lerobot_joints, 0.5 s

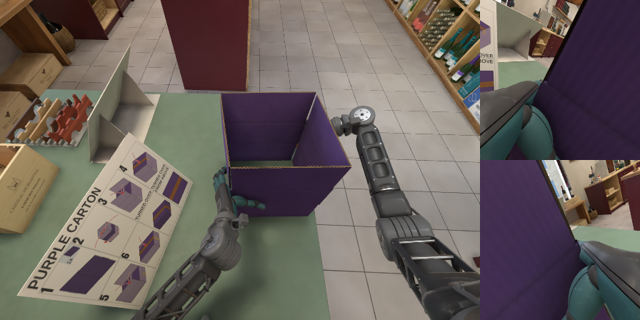R joints 19 32 14 69 90 -91 -13, 530 -373 163, -24 83 -51, 96 29 2, 96, tips 15 -36 107, 22 130 107, 4 131 108, -12 131 104. L joints 25 14 -66 105 -18 -52 122, 470 -163 153, 26 -83 -50, -95 -30 0, 96, tips 15 37 106, 20 -132 105, 4 -130 108, -13 -131 104. Torso joints 365. Base. Head -25 58. Camera 222 -29 755, 48 -22 -85, -42 -91 0
{"right_j1.pos": 19.4, "right_j2.pos": 31.6, "right_j3.pos": 14.1, "right_j4.pos": 68.9, "right_j5.pos": 90.5, "right_j6.pos": -90.9, "right_j7.pos": -13.3, "right_grip.pos": 100, "right_thumb_x.pos": 15.2, "right_thumb_y.pos": -36.1, "right_thumb_z.pos": 106.6, "right_index_x.pos": 21.6, "right_index_y.pos": 130.0, "right_index_z.pos": 107.4, "right_middle_x.pos": 4.2, "right_middle_y.pos": 130.6, "right_middle_z.pos": 108.4, "right_ring_x.pos": -12.4, "right_ring_y.pos": 130.8, "right_ring_z.pos": 104.0, "left_j1.pos": 24.8, "left_j2.pos": 13.7, "left_j3.pos": -66.5, "left_j4.pos": 105.4, "left_j5.pos": -18.0, "left_j6.pos": -51.8, "left_j7.pos": 122.2, "left_grip.pos": 100, "left_thumb_x.pos": 15.0, "left_thumb_y.pos": 36.8, "left_thumb_z.pos": 106.4, "left_index_x.pos": 20.2, "left_index_y.pos": -132.1, "left_index_z.pos": 105.0, "left_middle_x.pos": 3.7, "left_middle_y.pos": -130.1, "left_middle_z.pos": 108.2, "left_ring_x.pos": -12.6, "left_ring_y.pos": -131.1, "left_ring_z.pos": 104.3, "t1.pos": 365.4, "forward.pos": 0.0, "left.pos": 0.0, "turn_left.pos": 0.0, "pan.pos": -25.0, "tilt.pos": 58.1}

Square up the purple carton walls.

{"right_j1.pos": 14.9, "right_j2.pos": 29.4, "right_j3.pos": 14.5, "right_j4.pos": 76.7, "right_j5.pos": 89.8, "right_j6.pos": -88.4, "right_j7.pos": -9.8, "right_grip.pos": 100, "right_thumb_x.pos": 15.8, "right_thumb_y.pos": -36.4, "right_thumb_z.pos": 106.2, "right_index_x.pos": 21.6, "right_index_y.pos": 129.9, "right_index_z.pos": 107.5, "right_middle_x.pos": 4.2, "right_middle_y.pos": 130.7, "right_middle_z.pos": 108.3, "right_ring_x.pos": -12.4, "right_ring_y.pos": 130.3, "right_ring_z.pos": 104.8, "left_j1.pos": 26.2, "left_j2.pos": 9.0, "left_j3.pos": -66.6, "left_j4.pos": 100.3, "left_j5.pos": -18.0, "left_j6.pos": -51.2, "left_j7.pos": 121.4, "left_grip.pos": 100, "left_thumb_x.pos": 14.9, "left_thumb_y.pos": 36.8, "left_thumb_z.pos": 105.4, "left_index_x.pos": 22.5, "left_index_y.pos": -126.8, "left_index_z.pos": 109.0, "left_middle_x.pos": 4.1, "left_middle_y.pos": -130.3, "left_middle_z.pos": 108.4, "left_ring_x.pos": -12.5, "left_ring_y.pos": -130.6, "left_ring_z.pos": 105.0, "t1.pos": 365.3, "forward.pos": 0.0, "left.pos": 0.0, "turn_left.pos": 0.0, "pan.pos": -25.0, "tilt.pos": 58.1}
